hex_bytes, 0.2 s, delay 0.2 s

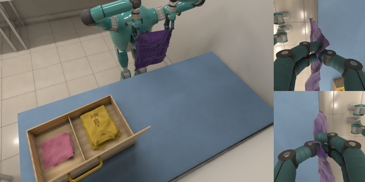R 38 699 945, 9 98 -15, -40 18 90, 0, tips 0 0 141, 12 2 143, -12 4 145. L 277 699 1051, 4 98 -19, 39 -19 -90, 0, tips 0 3 142, 12 -4 143, -12 -5 144. Base. Camera 1030, 4 82 57, 100 -5 0

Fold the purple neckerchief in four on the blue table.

7F98408B27D580A7DFFFF80080080080080080080080080081C7A38A08307F27E5FFF800800800800800800800800800800800800
